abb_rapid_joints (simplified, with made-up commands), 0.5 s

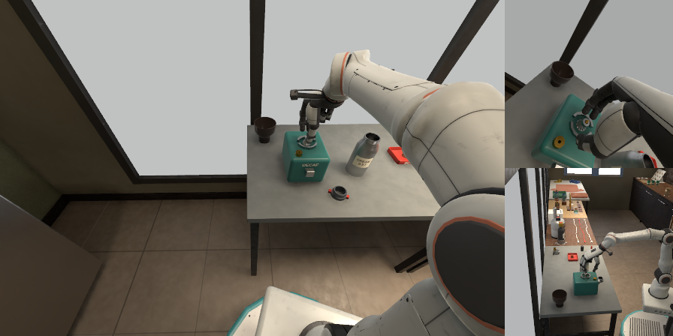R joints -14 2 99 -12 48 -15, 638 168 215, 3 -1 -100, 96 28 3, 44, tips 21 34 177, 34 99 179, 9 99 178, -14 57 89, -31 55 81. Torso joints 345. Base. Camera 18 181 633, 66 21 -72, 30 -95 0
MoveAbsJ [-14.0,1.8,98.5,-11.9,47.8,-15.1], v10, fine, tool0;
g_MoveTo 44.3;
Set_thumb [20.9,33.7,176.6];
Set_index [34.0,99.3,178.5];
Set_middle [9.1,99.3,178.0];
Set_ring [-13.9,57.3,88.5];
Set_little [-30.5,55.4,81.5];
Set_torso [345.0];
Set_base [0.0,0.0,0.0];

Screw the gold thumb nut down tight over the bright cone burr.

MoveAbsJ [-7.6,2.3,97.8,12.2,60.2,-64.7], v200, fine, tool0;
g_MoveTo 44.5;
Set_thumb [21.0,33.3,176.7];
Set_index [34.0,99.4,178.5];
Set_middle [9.1,98.7,177.9];
Set_ring [-13.9,57.4,93.8];
Set_little [-30.3,56.3,83.7];
Set_base [-0.1,-0.1,0.0];
